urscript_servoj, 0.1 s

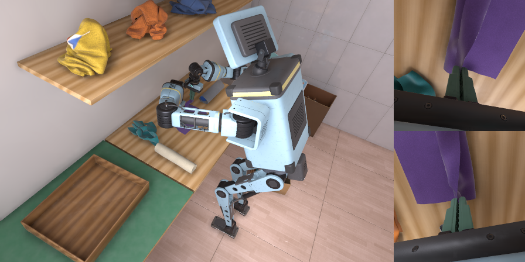R joints 84 24 -60 95 -121 104 146, 519 -122 86, 3 1 -100, 100 4 3, 2. L joints 109 23 -97 91 81 -81 -18, 518 82 78, 2 1 -100, -100 -4 -2, 2. Torso joints 398. Base. Camera -139 1115 1149, 31 -65 -69, -85 -51 10
servoj([1.4605, 0.4268, -1.0479, 1.6657, -2.1172, 1.8169, 2.5446]) # right
rq_move(251) # right
servoj([1.9046, 0.3946, -1.6847, 1.5880, 1.4102, -1.4072, -0.3182]) # left
rq_move(250) # left
set_torso([0.398])
set_base([0.000, 0.000, 0.0000])

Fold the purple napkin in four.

servoj([1.4183, 0.4475, -1.0552, 1.7234, -2.1327, 1.8095, 2.5899]) # right
rq_move(246) # right
servoj([1.8853, 0.4100, -1.6965, 1.6345, 1.3836, -1.3947, -0.2903]) # left
rq_move(243) # left
